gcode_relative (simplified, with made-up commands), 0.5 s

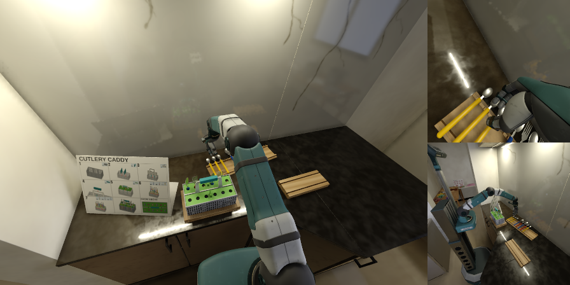R 679 99 90, -42 -25 -87, 79 37 -48, 28, tips 15 25 125, 24 68 126, 7 68 126. Base. Camera 22 165 820, 72 -7 -69, -10 -100 0

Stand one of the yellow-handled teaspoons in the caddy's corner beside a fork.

G91 G1 X1.1 Y3.1 Z-0.5 A-0.9 B0.1 C6.1 S27.7
